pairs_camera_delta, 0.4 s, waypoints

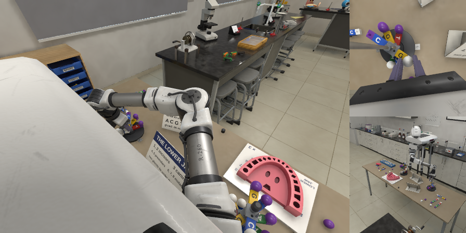R -238 52 751, 18 50 84, 82 39 -41, 27. Base. Head 44 43. Camera 660, 0 -73 -68

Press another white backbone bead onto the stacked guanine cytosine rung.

position x=+0 y=+16 z=+12 rotation rx=+3.6 ry=-0.5 rz=+0.5 grip=-9 | base forward=+0 left=+0 turn_left=+0.0 | head pan=-0.4 tilt=+0.0
